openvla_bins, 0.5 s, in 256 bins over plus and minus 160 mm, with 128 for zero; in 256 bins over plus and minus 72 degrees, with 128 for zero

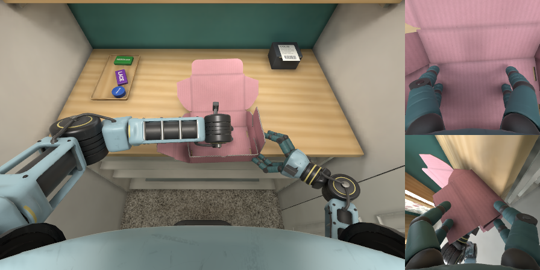R 200 39 577, -68 -46 57, -21 87 46, 74, tips 19 -45 131, 19 45 131, -19 48 131, -19 -45 131. L 41 -6 655, 2 4 100, 100 3 -2, 112, tips 19 66 131, 19 -65 131, -19 -66 132, -19 65 132. Base. Head 0 60. Camera 586, 0 -51 -86

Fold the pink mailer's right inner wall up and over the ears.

123 127 129 129 133 120 93 128 141 128 128 116 128 128 131 127 128 142 128 128 128 128 128 128 128 255 128 128 128 128 128 128 128 128 128 128 129 128 128 128 128 128 128
